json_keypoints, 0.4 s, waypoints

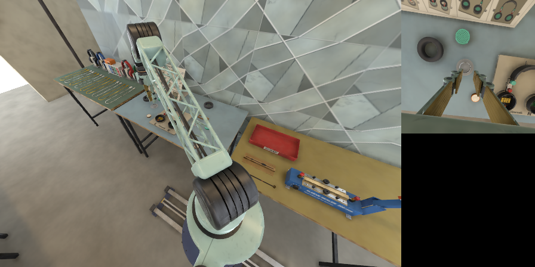R 924 -514 87, -1 1 -100, -100 1 1, 36. Base. Camera 20 143 792, 34 -57 -75, -86 -52 0
{"arm": {"points": [925.3, -514.4, 206.7, 952.1, -513.8, 86.4, 895.7, -513.4, 87.1]}, "base": [0.0, 0.0, 0.000]}

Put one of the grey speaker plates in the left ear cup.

{"arm": {"points": [937.0, -520.3, 175.5, 977.7, -520.6, 55.7, 897.7, -520.1, 55.3]}, "base": [-0.2, 0.0, 0.000]}
